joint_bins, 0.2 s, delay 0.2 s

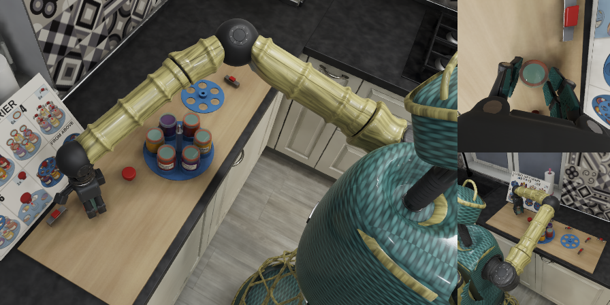R joints 106 -3 66 78 -69 -70 8, 735 264 966, 0 0 -100, 91 -42 0, 52. Torso joints 678. Base. Camera 233 544 2036, 22 -51 -83, -84 -54 11

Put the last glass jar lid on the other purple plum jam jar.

133 142 129 137 128 125 123 96 128 128 128 128
